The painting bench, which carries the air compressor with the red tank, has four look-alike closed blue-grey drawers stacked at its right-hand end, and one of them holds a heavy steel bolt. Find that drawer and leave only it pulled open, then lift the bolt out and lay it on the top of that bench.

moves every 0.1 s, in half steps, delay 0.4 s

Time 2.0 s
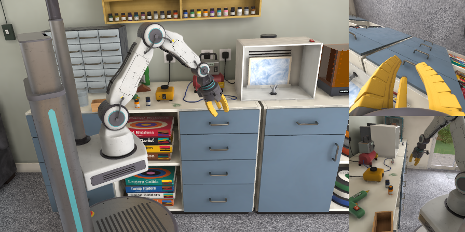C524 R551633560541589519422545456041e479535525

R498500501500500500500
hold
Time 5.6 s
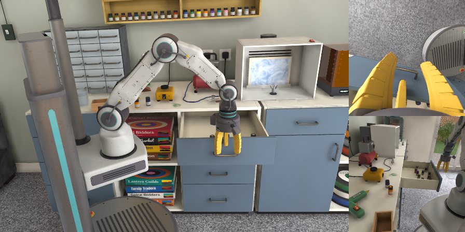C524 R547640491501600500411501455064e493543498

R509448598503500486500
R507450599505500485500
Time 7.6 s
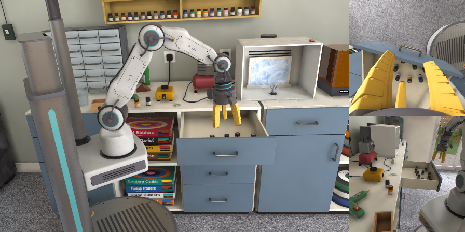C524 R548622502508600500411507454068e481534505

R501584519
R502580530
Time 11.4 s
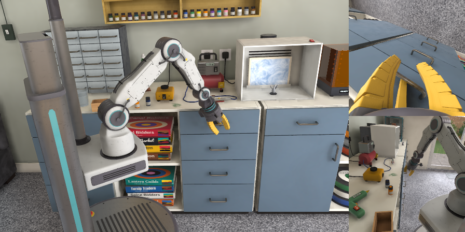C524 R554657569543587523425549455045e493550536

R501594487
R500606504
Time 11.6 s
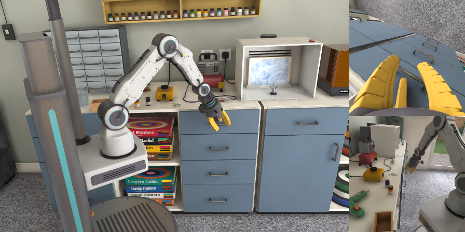C524 R553651566544587523425549455047e490546533

R502602514
R502588530503498501500
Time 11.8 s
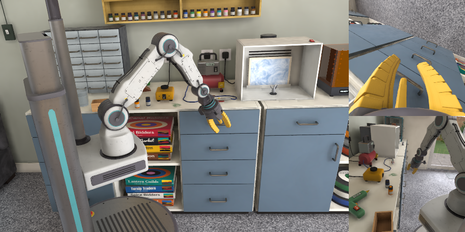C524 R553654561545587521425549455047e491546532

R502572545503498503500
R501560539
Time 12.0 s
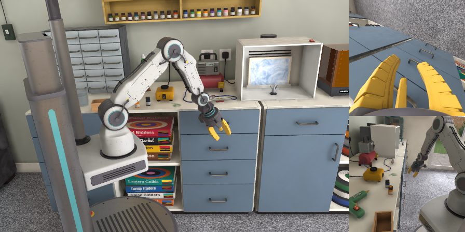C524 R553664559545587521425549455047e497553533

R500552522
R499546509502500499500
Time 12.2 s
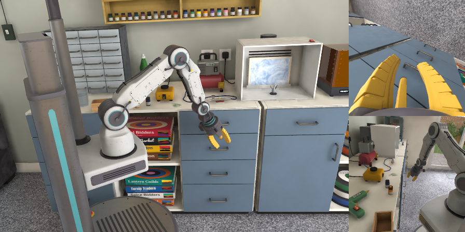C524 R553675561545587521425549455047e502561536

R500542504502500499503
R500532494498500501500
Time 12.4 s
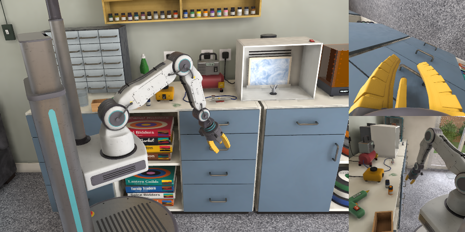C524 R553682564544587522425549455047e505569540

R498522479497502503508
R494514459494502507500
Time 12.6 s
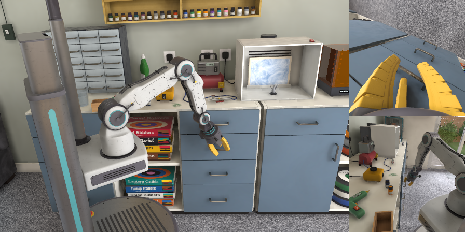C524 R554688568543587523425549455047e506574542

R492508440492504508500
R489506411488506512500
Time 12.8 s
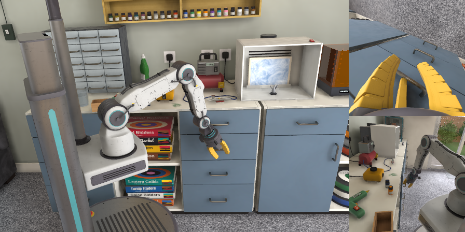C524 R554694569543587523425549456047e508578544

R487504391485506517500
R488502384484504518500
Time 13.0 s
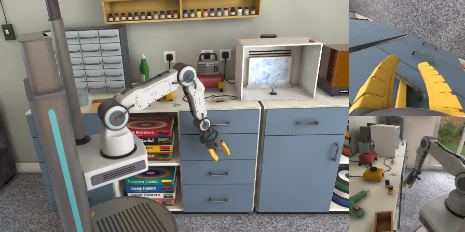C524 R554696568543587523425549456056e508580543

R488500379486504519500
R487500377487504521500
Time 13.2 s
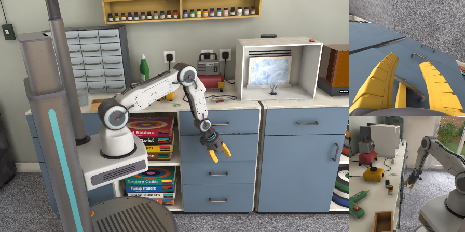C524 R554696565542588521424547455058e509579541

R487500377487504521503
R487500377490504522500
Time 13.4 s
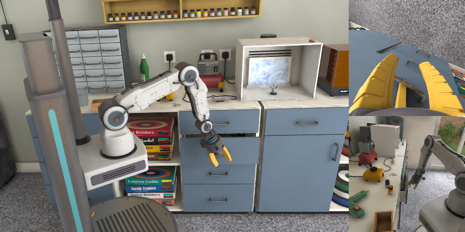C524 R552696552537592515420540455056e511577535

R488500379492502523500
R489502385494502522500
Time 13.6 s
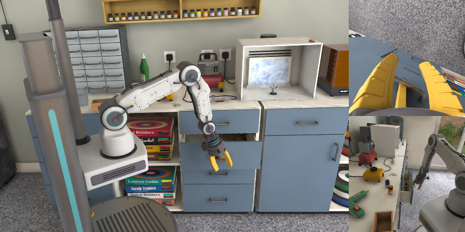C524 R552696544533594511418534454056e512575529

R490502394495502519500
R491500406498502516500
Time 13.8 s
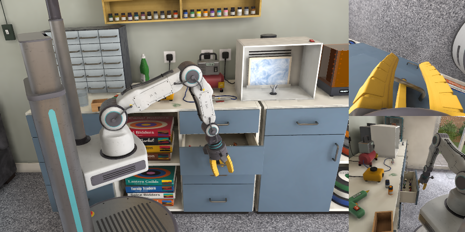C524 R551695532526596506415526454056e514574521

R493500421499500513500
R493498438500500511500
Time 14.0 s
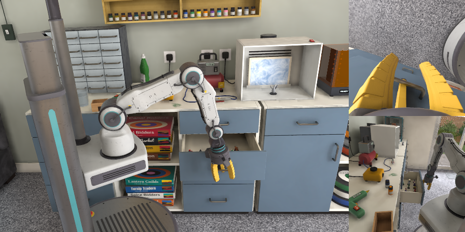C524 R549695517517599502413516454057e515573514

R493492453501500508500
R496468469
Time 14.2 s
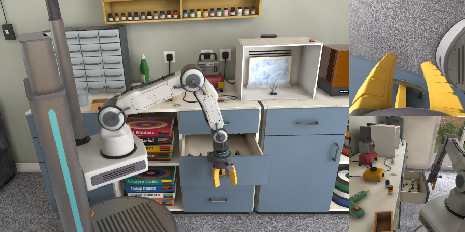C524 R548695507510600500412509454062e515574506

R497438484501500502538
R501408493
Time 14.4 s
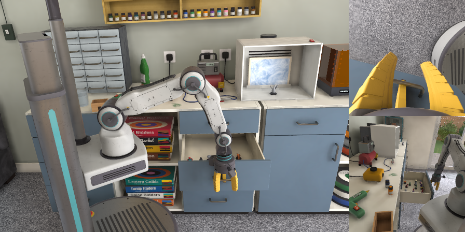C524 R548695498505600500411504454062e516575501

R499394498
R501392508499500498500
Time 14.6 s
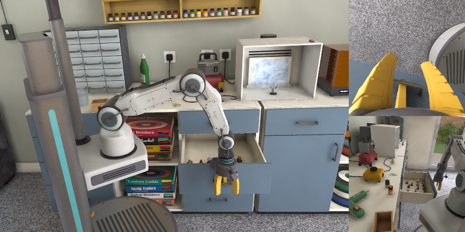C524 R547695493501600500411501454063e515575497

R501396523500500496500
R505408552499500492500
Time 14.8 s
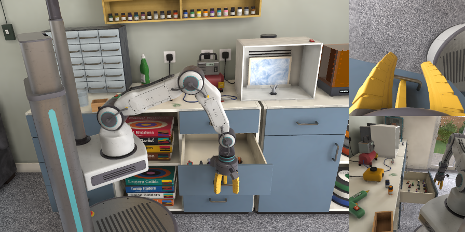C524 R547691492501600500411501454063e513571496

R504432576500500489500
R507448595502500488500
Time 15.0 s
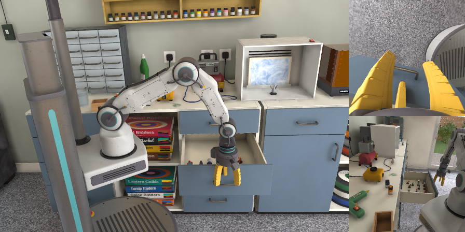C524 R547677491501600500411501454073e509562496

R508456601503500486500
R508458601505500485500
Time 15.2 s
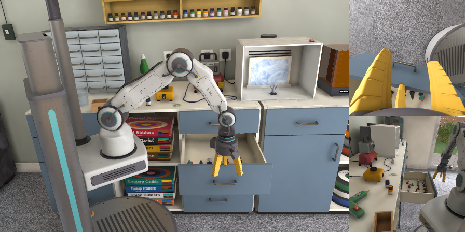C524 R547666493503600500411502454089e504554498

R508460596505498487500
R505470578504498490500
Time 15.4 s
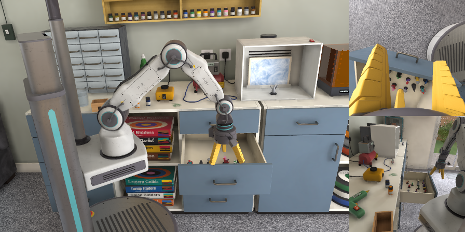C524 R547660498506600500411505454101e499548503

R504478557503500492500
R502490530
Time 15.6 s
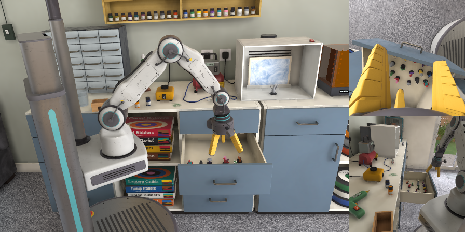C524 R548653512512599501412511454101e496545509

R501496513
R501500502500500500500
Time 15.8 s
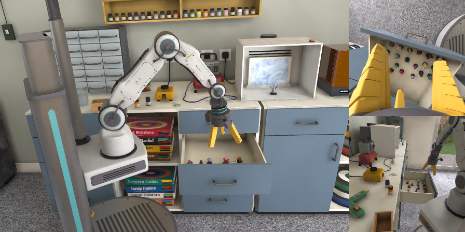C524 R549650519516599502412515454101e492542513

hold
R500502496500500500460
